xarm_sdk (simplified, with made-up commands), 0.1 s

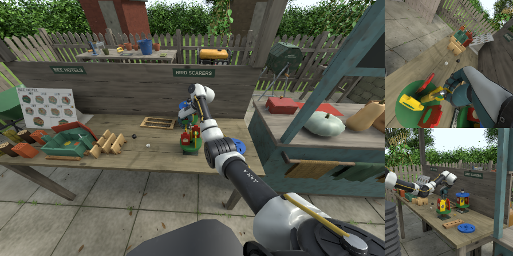R 629 -159 181, 1 0 -100, 26 97 0, 4, tips 15 37 125, 24 57 125, 6 55 125, -10 43 56, -22 41 51. Base. Camera 82 -28 689, 70 -22 -68, -30 -95 0
arm.set_servo_cartesian([629.5, -159.3, 180.6, -179.9, 0.3, 164.9])
arm.set_gripper_position(33)
arm.move_thumb(15.0, 37.0, 124.5)
arm.move_index(23.6, 56.7, 124.7)
arm.move_middle(5.9, 54.6, 125.3)
arm.move_ring(-10.0, 42.9, 56.2)
arm.move_little(-21.8, 41.4, 50.9)
base.move(0.0, 0.0, 0.0)

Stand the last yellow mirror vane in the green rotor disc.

arm.set_servo_cartesian([629.8, -160.0, 180.7, -179.9, 0.3, 164.8])
arm.set_gripper_position(34)
arm.move_thumb(15.0, 35.4, 124.5)
arm.move_index(23.6, 57.2, 124.7)
arm.move_middle(6.0, 55.1, 125.3)
arm.move_ring(-10.2, 42.4, 55.9)
arm.move_little(-21.4, 41.4, 50.9)
